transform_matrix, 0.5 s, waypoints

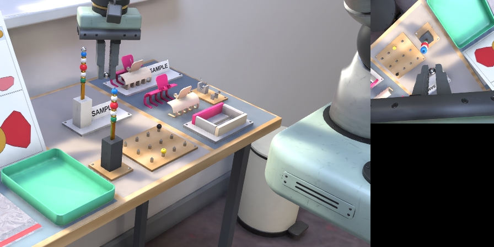R 463 264 203, 1 0 -100, 55 83 1, 11. Camera -262 952 647, 53 -70 -48, -75 -65 11
matrix: -0.834 0.551 0.006 0.463 0.551 0.834 0.003 0.264 -0.003 0.006 -1.000 0.203; gripper: 0.011

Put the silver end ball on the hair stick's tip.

matrix: -0.901 0.433 0.002 0.430 0.433 0.901 0.002 0.271 -0.001 0.003 -1.000 0.219; gripper: 0.008
